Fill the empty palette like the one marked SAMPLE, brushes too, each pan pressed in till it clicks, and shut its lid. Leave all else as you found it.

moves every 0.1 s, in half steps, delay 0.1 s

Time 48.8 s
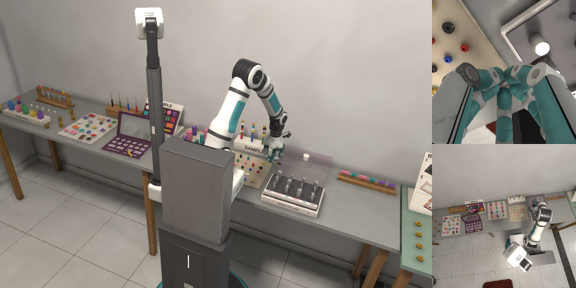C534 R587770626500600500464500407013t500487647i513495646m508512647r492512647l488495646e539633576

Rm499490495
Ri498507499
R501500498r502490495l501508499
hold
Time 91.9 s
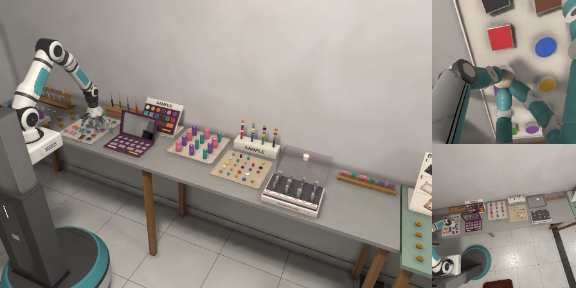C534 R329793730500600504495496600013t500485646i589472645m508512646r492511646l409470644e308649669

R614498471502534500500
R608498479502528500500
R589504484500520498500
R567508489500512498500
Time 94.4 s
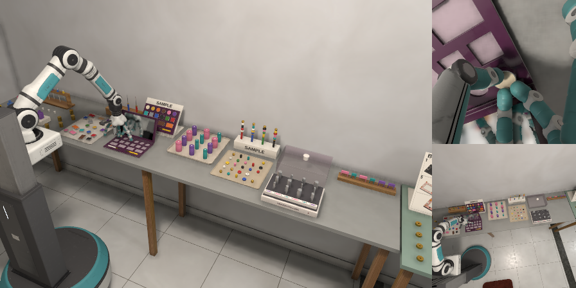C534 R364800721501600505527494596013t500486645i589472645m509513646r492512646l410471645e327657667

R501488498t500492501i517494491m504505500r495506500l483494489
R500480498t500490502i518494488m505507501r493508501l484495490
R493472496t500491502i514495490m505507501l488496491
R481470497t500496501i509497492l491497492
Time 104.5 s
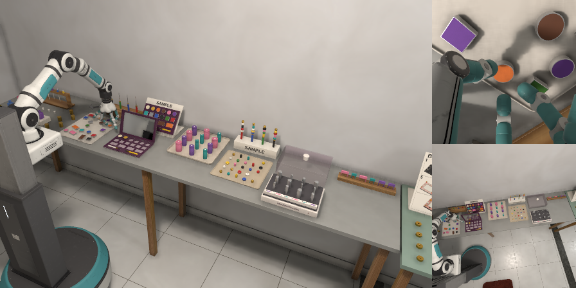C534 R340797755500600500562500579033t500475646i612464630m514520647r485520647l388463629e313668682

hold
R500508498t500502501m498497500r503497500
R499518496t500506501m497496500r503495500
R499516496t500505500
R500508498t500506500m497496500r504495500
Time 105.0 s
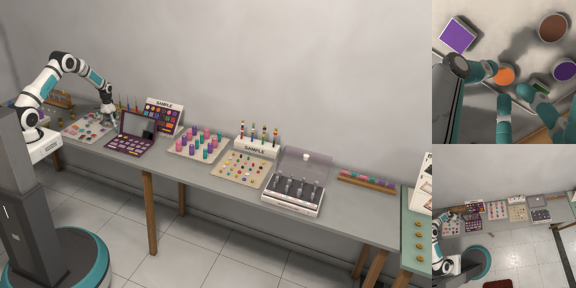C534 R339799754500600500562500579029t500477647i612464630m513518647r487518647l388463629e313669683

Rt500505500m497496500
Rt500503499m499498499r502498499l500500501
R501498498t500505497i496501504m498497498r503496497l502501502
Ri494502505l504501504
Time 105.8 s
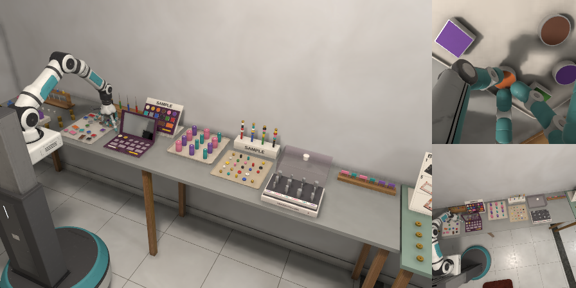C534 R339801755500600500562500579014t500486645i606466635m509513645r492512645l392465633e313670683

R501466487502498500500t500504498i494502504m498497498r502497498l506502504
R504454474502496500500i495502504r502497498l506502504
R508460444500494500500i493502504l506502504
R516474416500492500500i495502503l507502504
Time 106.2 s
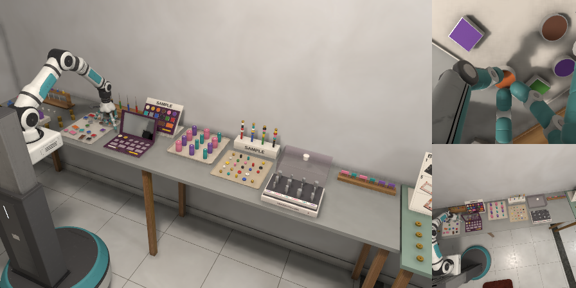C534 R340795752500600501560499580013t500486646i600468640m509513646r492511645l400467639e312664680

R526484400500490500500i499500500l507502504
R538488397500486500500i498501501
R556496403500486500500i497501501l504502502
R571502414501486498500
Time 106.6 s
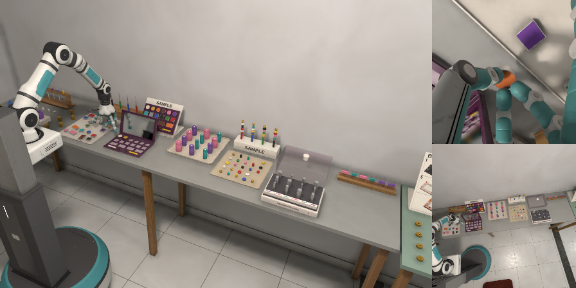C534 R345791732500600501554499584014t500486646i596469642m509513645r492511645l407469643e315653669

R586506431501486498500t500505497i496501502m497496498r503496498l503501501
R596506447500486500500t500506496i497501501m497495497r503495497
R600506464500488500500r504495497
R595506478500490498500t500507497l501500501
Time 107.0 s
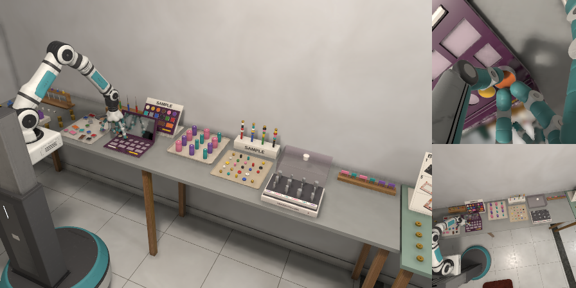C534 R362792717501600502545498589013t500486645i591471644m509513646r492511646l410471644e324651662

R579510486500492498500
R560512493m496495497
R536512497
R516512500
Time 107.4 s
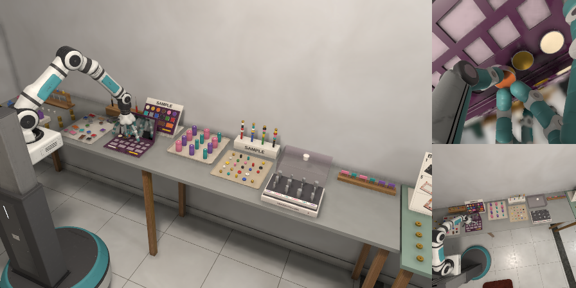C534 R380794714501600502539498592013t500486646i589471645m509512646r492511646l411471645e333657661

hold
hold
R500498498
hold
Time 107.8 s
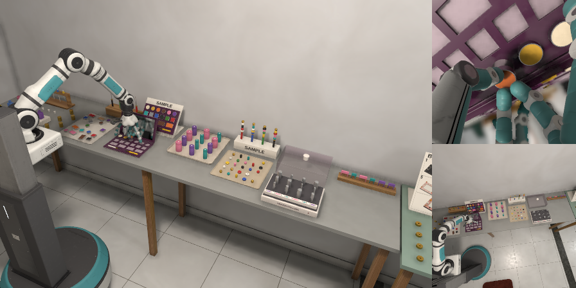C534 R382796714501600502539497592013t500486646i589471645m509513646r492512646l411471645e334658662

hold
R499504496
R499510494500498500500
R499512496
R500512498
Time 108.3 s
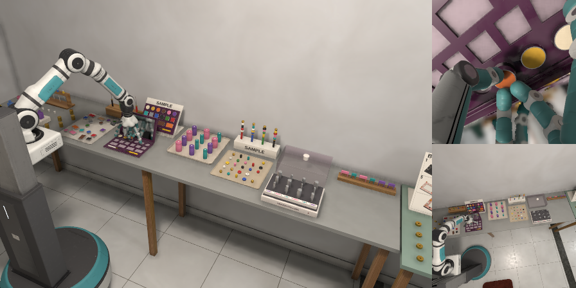C534 R382798713501600502539498592013t500486646i589471645m509513646r492512646l411471645e335659662

R500512498
R500514498
R500518498
R500524498
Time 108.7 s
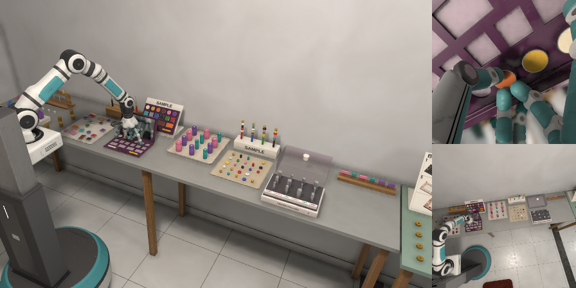C534 R382799714501600502539497592013t500486646i589471645m509512646r492511646l411471645e336661663

hold
hold
R500510498t500506497m496495497
R500498498t500502498i506498497m498498498r501498498l494498497
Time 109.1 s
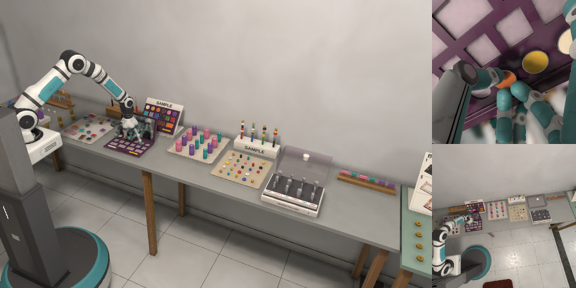C534 R382800713501600502539498592014t500486645i589471645m509513646r492512646l411471645e336661663

R501488498t500495500i515495492m502503500r497503500l487496492
R500480498t500490501i519494488m505506501r494507501l478493485
R491472498t500490502i516495489m505507502r494508502
R477472498i511496491m504505501l487496490
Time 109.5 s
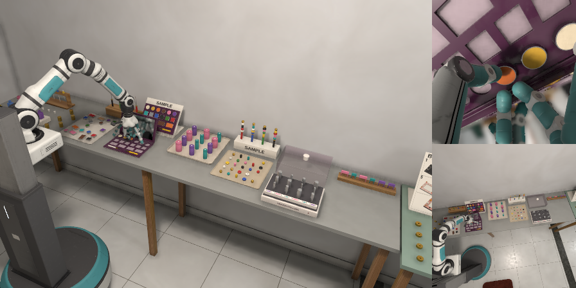C534 R382797714501600502539498592023t500480646i604466636m512516646r489515646l396466636e335659662

R455476501
R430484508
R405490518
R389496526
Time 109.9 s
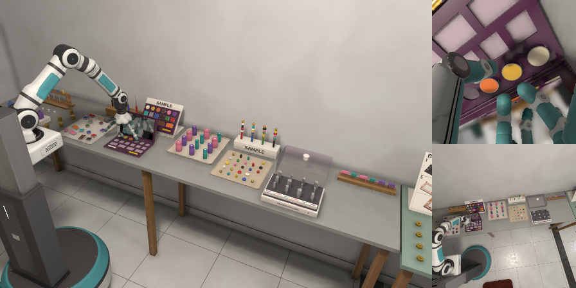C534 R368793716501600502539497592032t500476647i612463630m514520647r486519647l387463629e326652662

R384500538
R387500549499500502500
R397498565
R406498578499500502500
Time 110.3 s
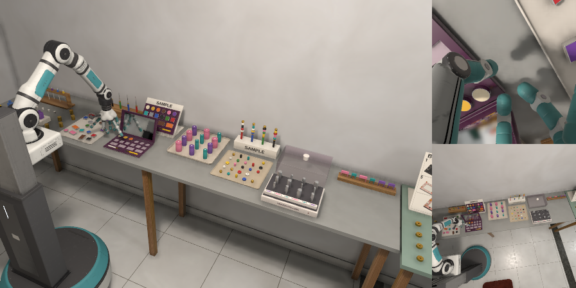C534 R346793725501600501539498592033t500476647i612463630m514520647r486519647l387463629e317651666

R417498587
R430498596
R445498601
R456502596500500502500
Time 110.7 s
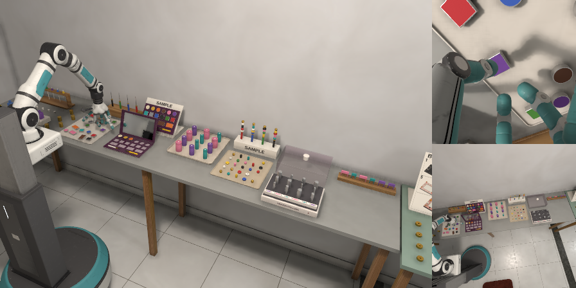C534 R329793745501600500539499592033t500476647i612463630m514520647r486519647l387463629e308656675

R470508578
R482516558
R490516534
R498514515
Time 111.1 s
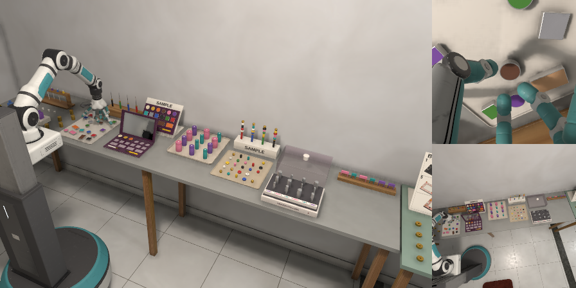C534 R323796761500600500539500592033t500476647i612463630m514520647r486519647l387463629e304667684

R501506504
hold
R501498496500500500500
hold
R501500498t500502500m499499500r501498500
R501510498t500506500m497496500r503495500
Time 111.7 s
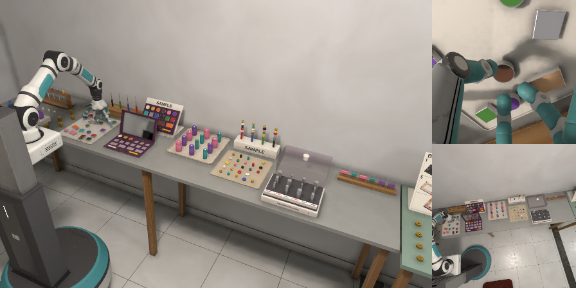C534 R323797762500600500539500592033t500476647i612463630m514520647r486519647l387463629e304670685

R501518496
R501516496t500506500m497496500r504495500
R501508498t500505500m497496500
Rt500503499m499498499r502498499
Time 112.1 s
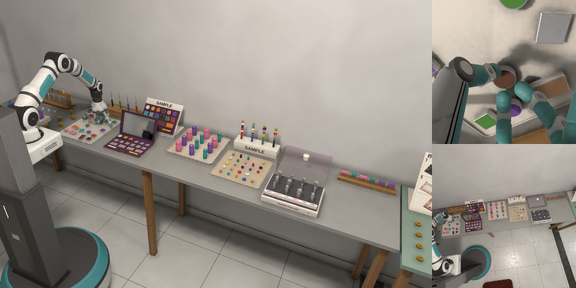C534 R323800762500600500539500592022t500481647i612463630m512516647r489515647l387463629e304671686

Rt500505497i498501502m497496498r503495497l502501502
Rt500505497i496502504r503495497l504501504
Rt500506497i494502505m497496498r503495497l506502505
R500500498i494502505r503496498l506502505
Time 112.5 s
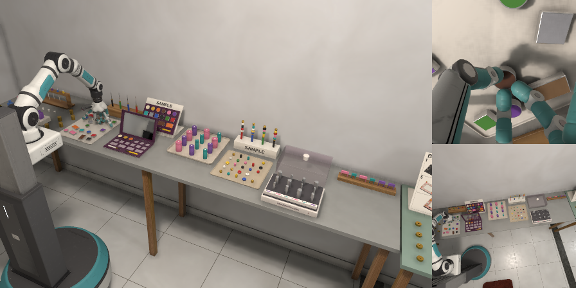C534 R323801762500600500539500592014t500486645i611464631m509513646r491512646l388464630e304672686

R500498498t500505498i494502504m497496498l506502505
R501492498t500506497i494502505m497496497r504495497l503501503
R502482493i494502504l502501501
R508466482i494502504l502500501
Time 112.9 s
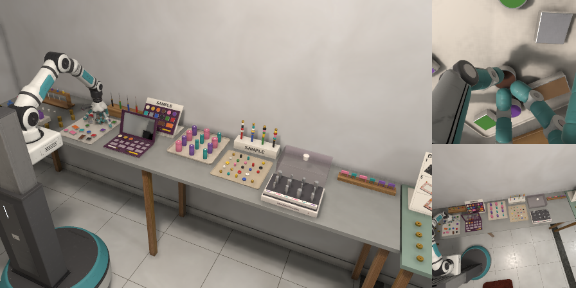C534 R323800762500600500539500592013t500486646i604466637m509513646r491511646l398467638e304671686

R513456464l503501502
R526468433i494502504l506502503
R543484409i494502504l505502503
R558494396500500500500
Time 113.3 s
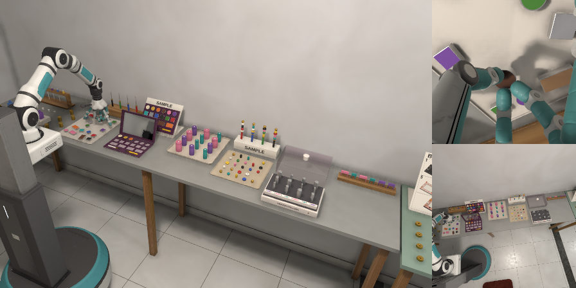C534 R326793754500600500539500592014t500486646i598468641m510513645r492511646l401468640e305662681

R568498394i497501501l505502503
R577500398
R587498406502500500500
R597498418i497501501
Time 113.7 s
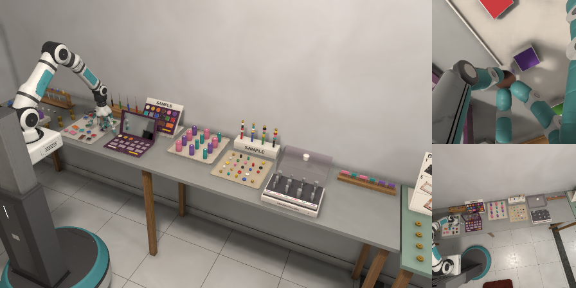C534 R340793732500600501539499592014t500486646i592470644m510513645r492511646l407470644e313653671

R605498428
R613500440500500498500
R616498452
R614498463
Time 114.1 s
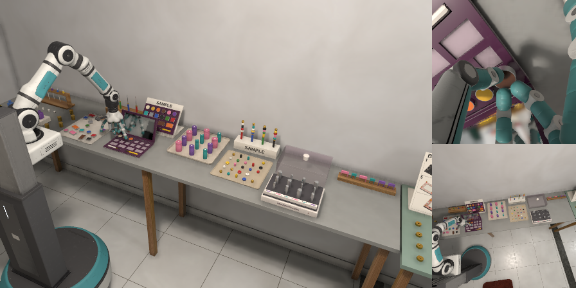C534 R362793717500600502539498592014t500486646i590471645m510513645r492511646l409471645e324651663

R607500473
R589504484
R568508491
R542512495501500498500
